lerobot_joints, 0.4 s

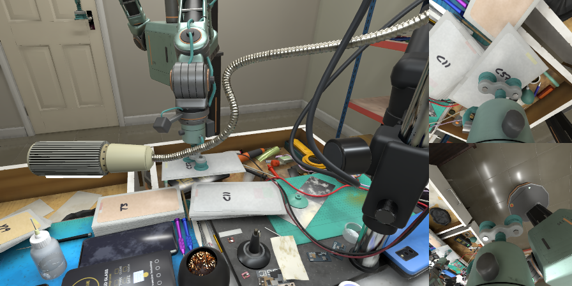R joints 156 -13 53 68 70 -79 17, 457 45 423, -1 3 -100, -56 -83 -2, 40. L joints 138 35 -37 71 -3 -52 -50, 473 703 149, 3 6 -100, -6 -100 -6, 0. Torso joints 472. Camera 768 1103 475, -58 -66 -48, -75 66 0
{"right_j1.pos": 155.6, "right_j2.pos": -12.7, "right_j3.pos": 53.3, "right_j4.pos": 67.9, "right_j5.pos": 70.3, "right_j6.pos": -78.7, "right_j7.pos": 17.3, "right_grip.pos": 100, "left_j1.pos": 138.1, "left_j2.pos": 35.0, "left_j3.pos": -36.5, "left_j4.pos": 71.5, "left_j5.pos": -3.2, "left_j6.pos": -52.3, "left_j7.pos": -49.7, "left_grip.pos": 0, "t1.pos": 471.6}

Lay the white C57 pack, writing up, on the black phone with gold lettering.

{"right_j1.pos": 155.6, "right_j2.pos": -12.7, "right_j3.pos": 53.2, "right_j4.pos": 67.9, "right_j5.pos": 70.2, "right_j6.pos": -78.7, "right_j7.pos": 17.3, "right_grip.pos": 100, "left_j1.pos": 143.4, "left_j2.pos": 34.1, "left_j3.pos": -35.0, "left_j4.pos": 88.8, "left_j5.pos": 2.1, "left_j6.pos": -41.2, "left_j7.pos": -37.5, "left_grip.pos": 0, "t1.pos": 471.5}
